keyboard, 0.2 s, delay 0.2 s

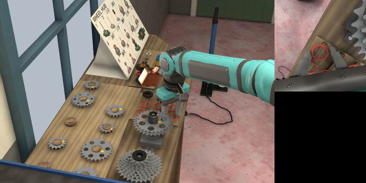R 122 875 1114, -1 100 0, -85 -1 -53, 49. Base. Camera 896, 0 57 82, 100 0 0

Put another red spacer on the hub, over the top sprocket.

> r7 s1 x19
